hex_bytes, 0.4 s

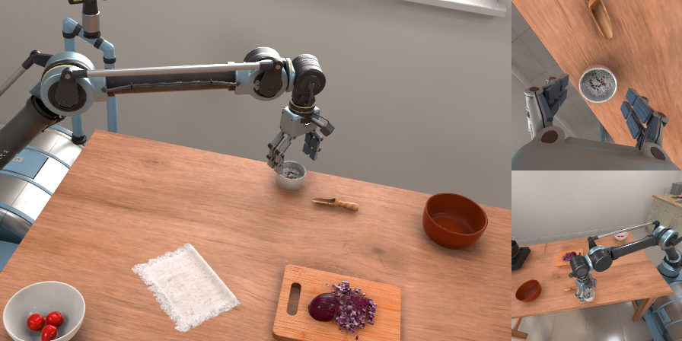R 201 1033 1341, 0 100 0, -80 0 -59, 104. Camera 1101, 6 63 78, 99 -10 0

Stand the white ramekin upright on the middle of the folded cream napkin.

7DB82899A80080080021B
